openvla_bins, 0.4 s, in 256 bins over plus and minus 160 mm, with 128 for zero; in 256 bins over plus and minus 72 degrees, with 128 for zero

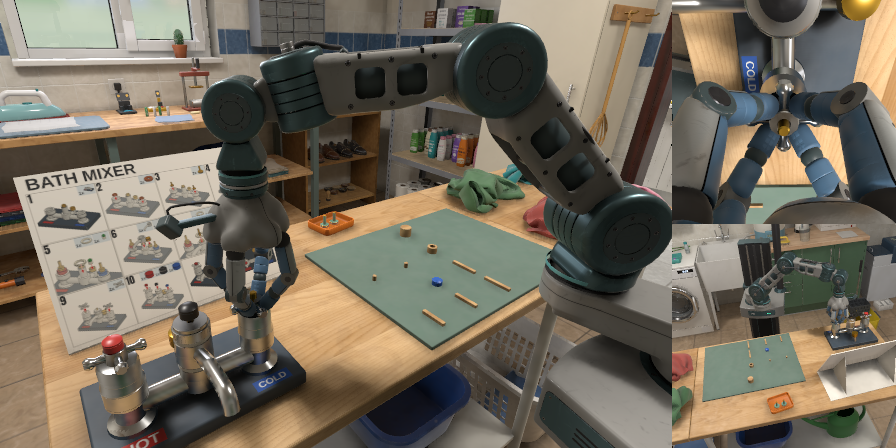R -118 103 579, -2 91 41, 15 -41 90, 19, tips 0 -19 157, 19 0 157, 0 19 157, -19 0 157. Base. Camera 478, 2 -91 -41

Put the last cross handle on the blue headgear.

128 124 127 128 127 127 52 128 118 130 140 128 130 129 142 130 117 128 130 128 128 128
